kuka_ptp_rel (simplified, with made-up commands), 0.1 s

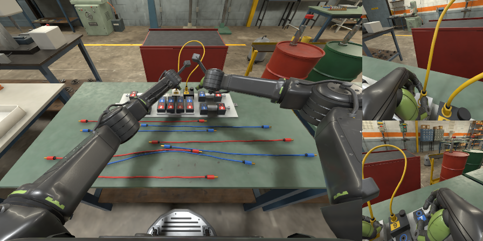R joints 90 27 -99 85 -143 66 -49, 678 -102 134, 47 38 -80, 70 -71 7, 13, tips 17 27 106, 17 67 107, 6 43 74, -10 40 66, -22 39 59. L joints 72 -4 -59 32 16 -53 94, 766 25 64, 38 -36 -85, -76 -64 -7, 4, tips 18 -32 108, 18 -56 109, 6 -45 63, -10 -43 55, -22 -42 50. Torso joints 411. Base. Head 0 49. Camera 103 -2 527, 66 0 -75, 0 -100 0

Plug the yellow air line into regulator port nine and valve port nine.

R: GRIP(13.0)
L: PTP_REL {A1 -0.07, A2 0.43, A3 -0.44, A4 0.66, A5 0.30, A6 -0.21, A7 0.24}
L: GRIP(0.0)
L: SET_thumb({thumb_x -0.3, thumb_y -2.0, thumb_z -1.0})
L: SET_index({index_x 0.0, index_y 1.5, index_z -1.6})
